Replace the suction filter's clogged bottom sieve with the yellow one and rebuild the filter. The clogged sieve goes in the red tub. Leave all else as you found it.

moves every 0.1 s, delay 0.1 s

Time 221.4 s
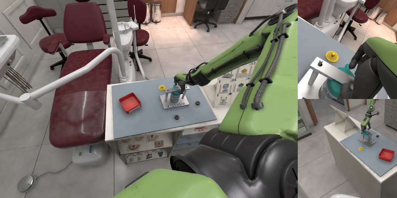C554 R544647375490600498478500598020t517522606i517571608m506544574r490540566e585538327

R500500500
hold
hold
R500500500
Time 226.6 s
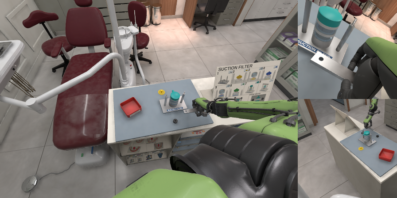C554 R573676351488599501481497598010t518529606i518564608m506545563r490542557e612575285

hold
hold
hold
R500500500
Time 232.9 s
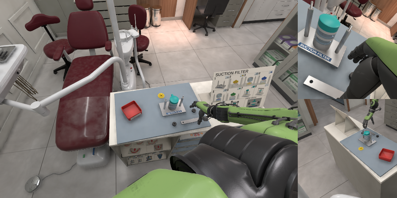C554 R574677350488599501481497598096t516488623i521606624m504606626r487607622e613577284

hold
hold
hold
hold
R495491509501495500500t499509501i500492501m500492500r500492500
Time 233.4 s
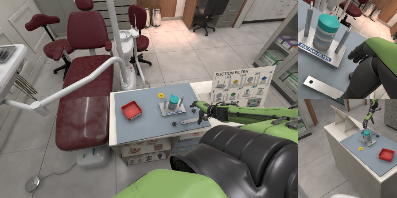C554 R574677350488599501481497598096t516488623i521606624m504606626r487607622e613576284

R490482518503489499500m500489500r500489500
R486476524503485499500t500508501i500493501
R483473526503483499500t500503500i500497500
R481472525503482498500t500509501i500495501m500499500
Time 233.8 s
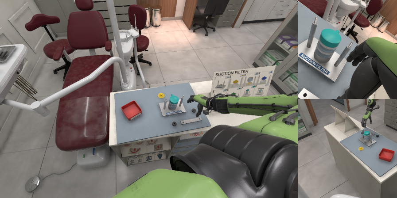C554 R569669358489599502464494593084t515497624i521597626m504596626r487597622e612570291

R480471522503482498500t500501500i500499500
R479471520502482498500
R477472518502482498500
R476473516501482498500
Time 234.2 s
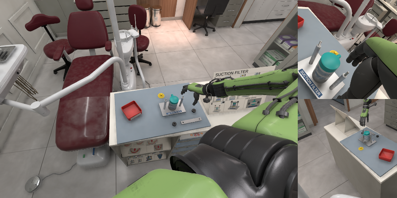C554 R559655368492600503437492577081t515499625i521595626m504596626r487596622e605555308

R476473514501482498500
R475473511501481497500
R475474508500482497500
R477478505499485497500
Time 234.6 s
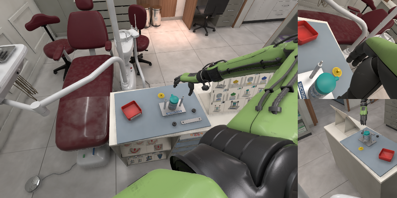C554 R548643373495600502417495556082t515499624i521596626m504596626r487596622e595543318

R481482503499488497500
R490490502500493499500
hold
R501500499
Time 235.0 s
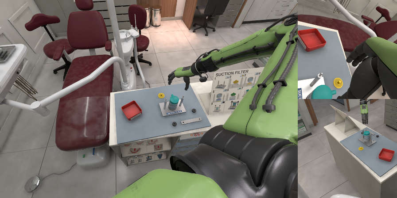C554 R544638374498600501411497546082t515499624i521596626m504596626r487596622e591537322

R501499499500500500500
hold
R499504500e499503500
R499511500e500511500
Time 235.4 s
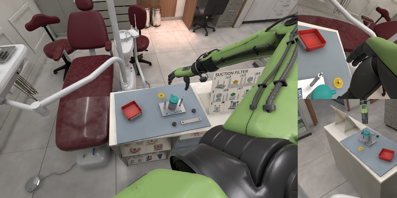C554 R544638374498600501411497546082t515499624i521596626m504596626r487596622e591538322

R500517500e500517500
R500522501e500520500
R500527501e499522501
R499527501e499522501
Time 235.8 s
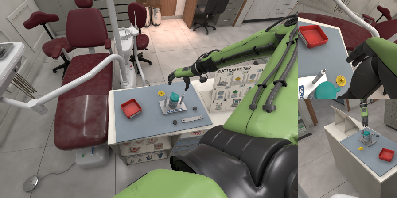C554 R544639374498600501412498547082t515499624i521596626m504596626r487596622e590538322

R498525501e500522500
R498524501e500522500
R499524502e500522500
R499524502e500521500
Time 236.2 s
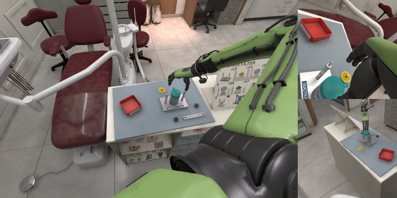C554 R544639374499600502412498547082t515499624i521596626m504596626r487596622e591538322

R499523502e500521500
R499523502e500521500
R499522502e500521500
R499519501e500521500
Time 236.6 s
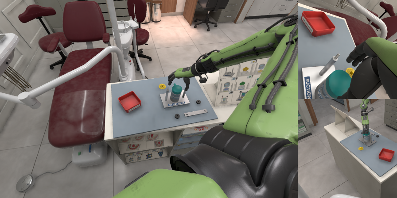C554 R544639374498600501412498547082t515499624i521596626m504596626r487596622e591537322

R499512501e500515500
Re500506500
hold
R500500499
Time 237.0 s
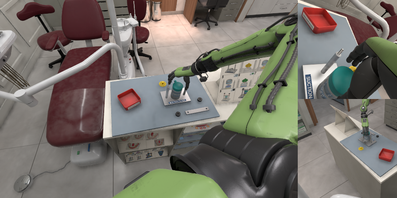C554 R543638375497600501411497546082t515499624i521596626m504596626r487596622e591538322

R500501499
hold
R500501500
R500506500e500507500
R499515500e500515500
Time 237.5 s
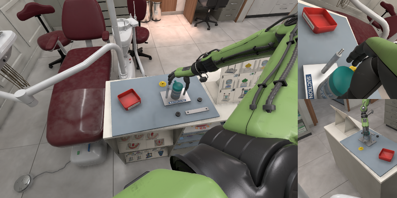C554 R543638374498600501411497546082t515499624i521596626m504596626r487596622e591539322

R499522500e499521500
R500524501e499522501
R500523501e500522500
R499518500e500519500
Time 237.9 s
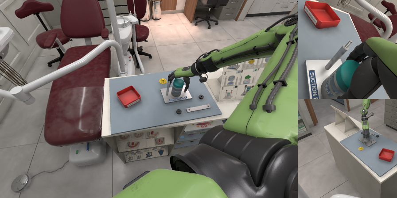C554 R543639374498600501411497546082t515499624i521596626m504596626r487596622e591539322

R499509500e500510500
hold
hold
hold
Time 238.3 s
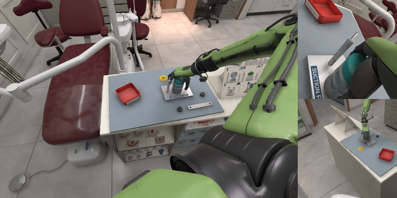C554 R543638375497600501411497546082t515499624i521596626m504596626r487596622e591538322

hold
Rt500501500i500499500m500499500
Rt500510500i500491500m500490500r500491500
Rt500512500i500489500m500488500r500489500
Rt500511500i500489500m500488500r500489500
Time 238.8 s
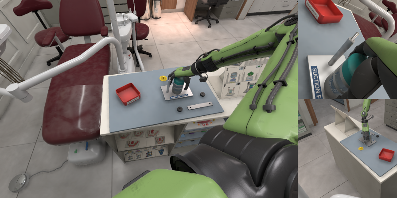C554 R543638374497600501411497546071t515504625i521590626m504590626r487591622e591538322

Rt500510500i500489500m500490500r500489500
Rt500505500i500498500m500498500r500494500
Rt501516498i500493499m500497499
Rt502529494i500487498m500493498
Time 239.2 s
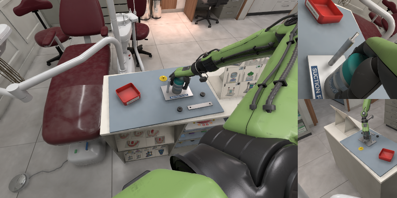C554 R543638374497600501411497546054t515513625i521582626m504582626r487580622e591538322

Rt503534492i500482497m500490497
Rt503535490i500479496m500486497r500499500
Rt502535491i499478496m501485497r500495500
hold
Rt502533492i499480497m501487498
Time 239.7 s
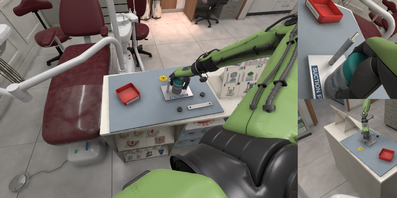C554 R543638374498600501411497546051t516515624i522581625m504581625r487578622e591538322

Rt501529493i499483497m500489498
Rt501524495i499486498m500491498
R500499500t500518497i499489499m500492499
R500495500t500516497i500491499e500495500
R500487500t500516498e500487500
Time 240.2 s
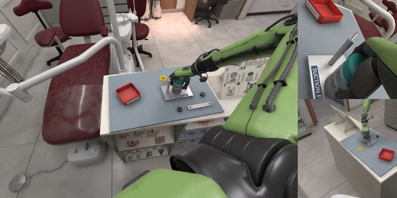C554 R543638374498600501411497546052t515514624i521581625m504581626r487575622e591538322

R500479499t500518497i500489499e500481500
R500474499t501525495i499485498m501490497e500478500
R500472499t502530493i499483497m501489497e500477500
R500472499t502531493m501488497e500477500
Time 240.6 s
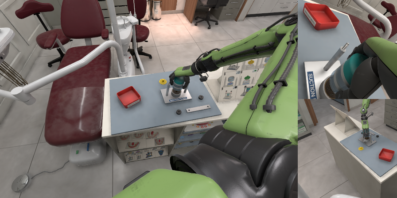C554 R543638375497600501411497546052t515514624i521580625m504581625r487575622e591539322

R500474498t502531493i499482498e500478500
R501476498e500478500
R501476497t502529494i499484498m500489498e500478500
R501476497t502527495i499485498e500478500
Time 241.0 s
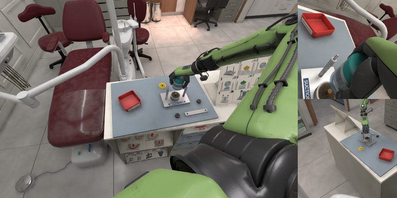C554 R543637375496600501411496546052t515514624i521580626m504581625r487575622e591539322

R500480498t502524496i499487498m500490498e500479500
R500487498t502522496i500488498m501491498e500484500
Rt502521496
R500499500
